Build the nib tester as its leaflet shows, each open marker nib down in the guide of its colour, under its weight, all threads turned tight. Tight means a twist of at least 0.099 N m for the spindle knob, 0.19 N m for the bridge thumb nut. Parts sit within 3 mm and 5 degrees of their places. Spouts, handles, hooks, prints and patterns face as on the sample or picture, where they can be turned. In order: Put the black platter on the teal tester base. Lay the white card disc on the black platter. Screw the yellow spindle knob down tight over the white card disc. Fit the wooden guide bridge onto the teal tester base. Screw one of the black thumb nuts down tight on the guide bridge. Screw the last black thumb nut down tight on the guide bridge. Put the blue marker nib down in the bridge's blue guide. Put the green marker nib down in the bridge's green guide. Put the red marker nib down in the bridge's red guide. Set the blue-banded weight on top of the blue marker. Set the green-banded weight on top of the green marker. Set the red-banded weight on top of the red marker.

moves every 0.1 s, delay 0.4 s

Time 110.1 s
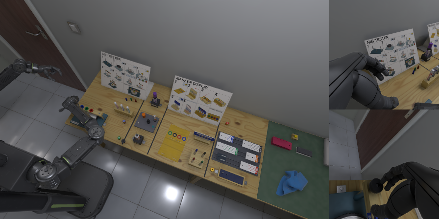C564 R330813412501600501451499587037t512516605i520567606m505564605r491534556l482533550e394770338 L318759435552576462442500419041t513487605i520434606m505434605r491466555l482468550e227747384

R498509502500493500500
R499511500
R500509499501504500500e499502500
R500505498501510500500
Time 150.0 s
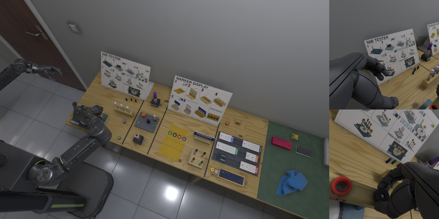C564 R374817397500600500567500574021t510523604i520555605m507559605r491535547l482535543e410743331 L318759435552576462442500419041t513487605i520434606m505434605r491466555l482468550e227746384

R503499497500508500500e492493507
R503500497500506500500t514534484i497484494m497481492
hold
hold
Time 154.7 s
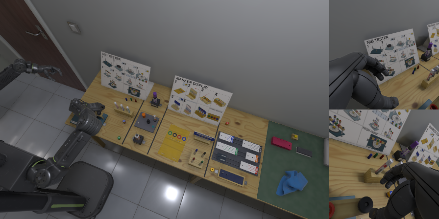C564 R380805398497600502584502554048t512509604i520569605m506570605r492534555l482533550e404723333 L318759435552576462442500419041t513487605i520434606m505434605r491466555l482468550e227746384

R546494511505478506500
R542495510505478507500e522516472
R537496509505478507500e518518476
R534497508505477507500e514519481
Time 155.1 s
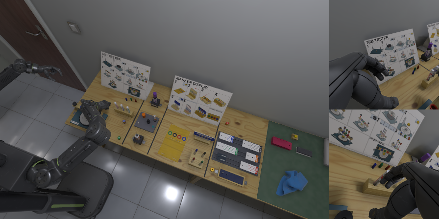C564 R392803401488599505568505573048t512509604i520569605m506570605r492534555l482533550e416727321 L318759435552576462442500419041t513487605i520434606m505434605r491466555l482468550e227746384

R533498508506477506500
R533498508506478506500
R534498508506479506500
R531498508505481505500
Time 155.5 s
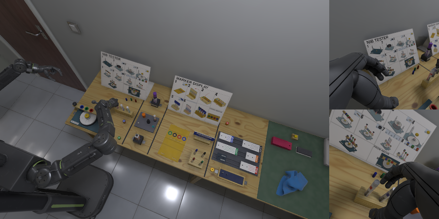C564 R405802405478598505547506588048t512509604i520569605m506570605r492534555l482533550e423732312 L318759435552576462442500419041t513487605i520434606m505434605r491466555l482468550e227746384

R527499507505483505500
R519499504504487503500
R512500502503491502500
R505499500
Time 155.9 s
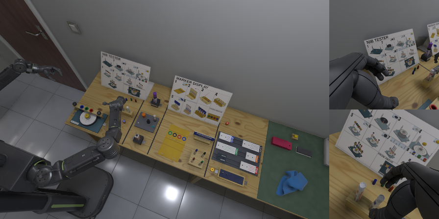C564 R416801408470595504524503597048t512509604i520569605m506570605r492534555l482533550e425740310 L318759435552576463442500419041t513487605i520434606m505434605r491466555l482468550e227746384

hold
hold
R499499499
hold
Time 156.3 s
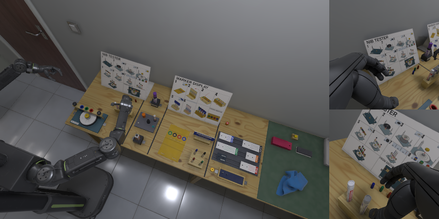C564 R422801409467594504511500599048t512509604i520569605m506570605r492534555l482533550e424746311 L318759435552577462442500419041t513487605i520434606m505434605r491466555l482468550e227746384

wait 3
R499498499
hold
hold
R499499499
hold
hold
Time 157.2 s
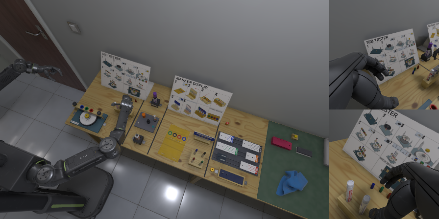C564 R422801409467594504511500599048t512509604i520569605m506570605r492534555l482533550e424746311 L318759435552576462442500419041t513487605i520434606m505434605r491466555l482468550e227746384

R496505499500500501500t500506500i500495500m500495500
R493511499
R491517499i500495500m500495500
R490519499t500504500i500495500m500495500
R490519500t500504500i500495500m500495500
R491518499i500495500m500495500
R493514499500499500500t500503500i500495500m500495500
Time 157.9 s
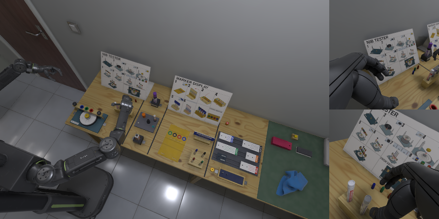C564 R421803409466594504511500599040t512514604i520565605m506566605r492534555l482533550e424747312 L318759435552576462442500419041t513487605i520434606m505434605r491466555l482468550e227746384

R495511499t500503500i500495500m500495500
R497506499t500503500i500495500m500495500
Rt500504500i500495500m500495500e498500505
Ri500495500m500495500
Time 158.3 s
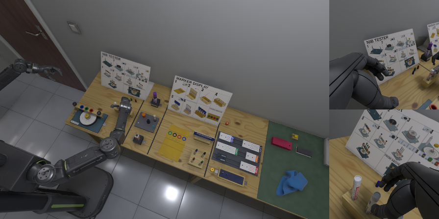C564 R418810410466594504511500599030t513517604i520560605m506560605r492534555l482533550e423750313 L318759435552576462442500419041t513487605i520434606m505434605r491466555l482468550e227746384

Rt500504500i500495500m500495500
Rt500504500i500495500m500495500
Rt500504500i500495500m500495500
Rt500504500i500495500m500495500
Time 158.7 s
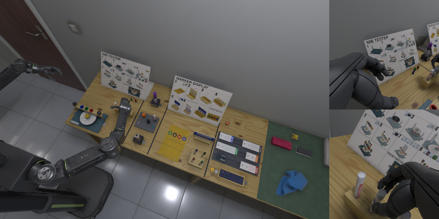C564 R417812410466594503510500599021t513521604i520554605m506554605r492534555l482533550e423751313 L318759435552577462442500419041t513487605i520434606m505434605r491466555l482468550e227746384

Rt500502500i500494500m500495500
Rt500501500i500498500m500499500
Rt500507498i499498498m499498498r500500499l501500499
Rt501509498i499498498m499497498r500500497l501500498
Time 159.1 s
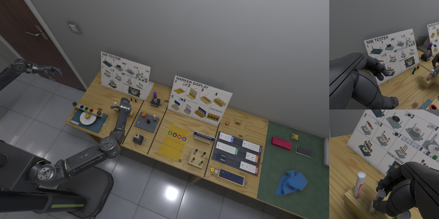C564 R417812410466594503510500599012t513525604i520548606m506549605r492534555l482533550e423750313 L318759435552576462442500419041t513487605i520434606m505434605r491466555l482468550e227746384

Rt501510497i499496498m500495498
Rt501509498i499495499l500500498
Rm500495498r500500498l500500498
R499497499r500500498
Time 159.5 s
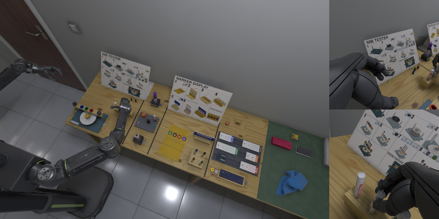C564 R417812410466594503510500599010t513525604i520547605m505548605r492534555l482533550e423750313 L318759435552576462442500419041t513487605i520434606m505434605r491466555l482468550e227746384

R499493499
R499484499r500500498l501501498
R500473499
R500463498
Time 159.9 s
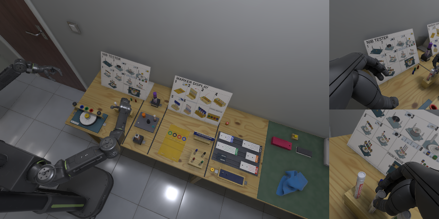C564 R417812410466594503510500599009t513525604i520546606m506547606r492533552l482533547e423750313 L318759435552576462442500419041t513487605i520434606m505434605r491466555l482468550e227746384

R500458498
R493458496r500501499l500500499e502477496
R483460494
R469462489
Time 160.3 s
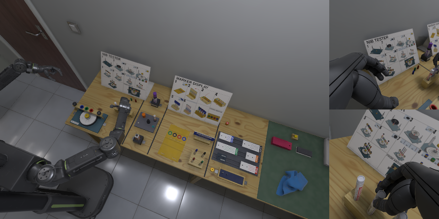C564 R417807410466594503510500599009t513525605i520546606m505547605r492533550l483534545e424747312 L318759435552576462442500419041t513487605i520434606m505434605r491466555l482468550e227746384

R457464485
R448465482
R444466482
R441469484r500501499l500501499
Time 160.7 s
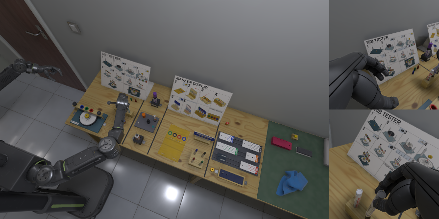C564 R414793409466594504510500599009t513525605i520546606m505547605r492534549l482534544e425739309 L318759435552576462442500419041t513487605i520434606m505434605r491466555l482468550e227746384

R438474487e492475506
R435481492e488476514
R433489498e483478523
R433496503e479483530
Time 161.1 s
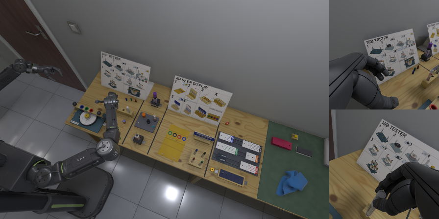C564 R397782404466594504511500599009t513525605i520546606m505547605r492534549l482534544e426730305 L318759435552576462442500419041t513487605i520434606m505434605r491466555l482468550e227746384

R434502507e475488536
R435507510e472492539
R437511512e468495541
R442513513500500501500
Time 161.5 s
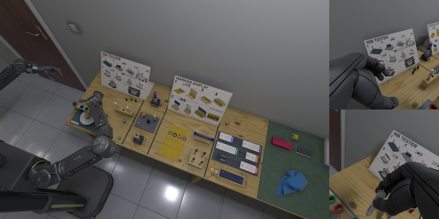C564 R376776402466594504510500599009t513525605i520546606m505547605r492535548l482535543e421722311 L318759435552576462442500419041t513487605i520434606m505434605r491466555l482468550e227746384

R450513512
R462510510
R474507507
R485504504
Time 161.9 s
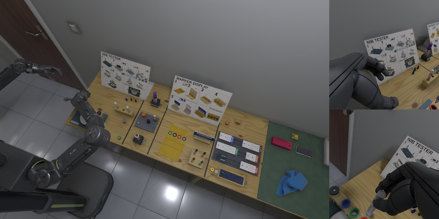C564 R354778406466594503510500599009t513525605i520546606m505547605r492535548l482535543e411720324 L318759435552576462442500419041t513487605i520434606m505434605r491466555l482468550e227746384

hold
hold
hold
R500499498
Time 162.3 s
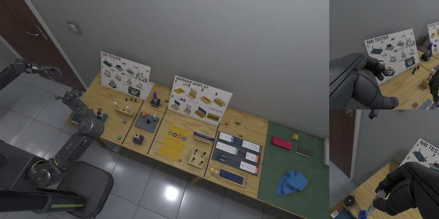C564 R342782410466594503510501599009t513525605i520546606m505547605r492535548l482535543e405721332 L318759435552576462442500419041t513487605i520434606m505434605r491466555l482468550e227746384

hold
R500500499
R501504499
R502508500
R502514500
R502518500
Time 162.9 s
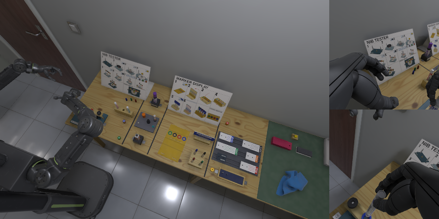C564 R340782410465594503510500599009t513525605i520546606m505547605r492535548l482535543e404722332 L318759435552576462442500419041t513487605i520434606m505434605r491466555l482468550e227746384

R501522499e498510505
R501522498
R500523498
R500524499
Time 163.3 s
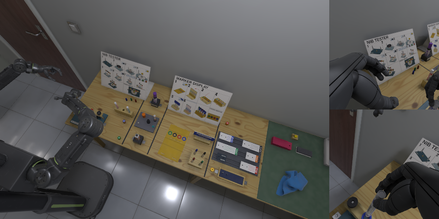C564 R341785411465594503510500599009t513525605i520546606m505547605r492535548l482535543e404724333 L318759435552576462442500419041t513487605i520434606m505434605r491466555l482468550e227746384

R499524500
R499524500
R500522500
R500520499
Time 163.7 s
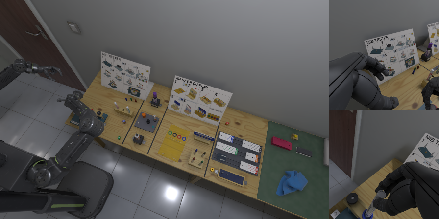C564 R341793411465594503510500599009t513525605i520546606m505547605r492535548l482535543e404728334 L318759435552576462442500419041t513487605i520434606m505434605r491466555l482468550e227746384

R500517498
R500514498
R501509498
R501504499e497500502
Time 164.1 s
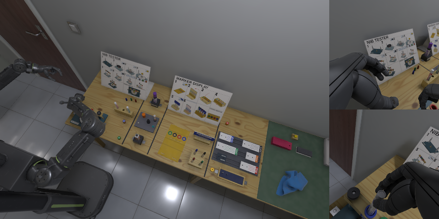C564 R341801411465594503510500599009t513525605i520546606m505547605r492535548l482535543e403733336 L318759435552576462442500419041t513487605i520434606m505434605r491466555l482468550e227746384

Re497498502
hold
hold
hold
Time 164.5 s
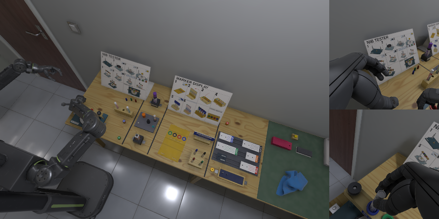C564 R340806411465594503510500599009t513525605i520546606m505547605r492535548l482535543e403736336 L318759435552576462442500419041t513487605i520434606m505434605r491466555l482468550e227746384

hold
hold
R501500498
hold
hold
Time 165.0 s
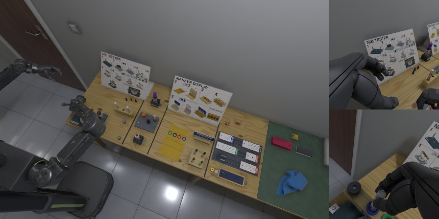C564 R341806411465594503510500599009t513525605i520546606m505547605r492535548l482535543e403735336 L318759435552576462442500419041t513487605i520434606m505434605r491466555l482468550e227746384

hold
hold
hold
Rt500504499i499498499m500498499
R501499499500499500500t500499500i500499500m500499500
